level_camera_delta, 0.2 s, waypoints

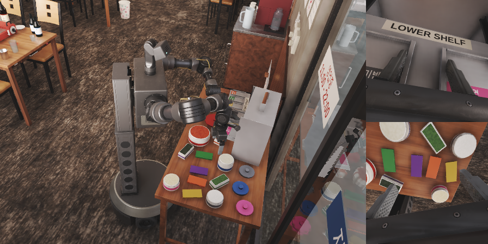R 260 1111 1099, 0 100 0, 14 0 -99, 110. L 444 1262 1461, 80 50 -32, -37 0 -93, 70. Base. Camera 1411, 4 66 75, 100 -7 0

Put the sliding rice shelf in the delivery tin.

R500500500 L537498485500499499490 B500500500
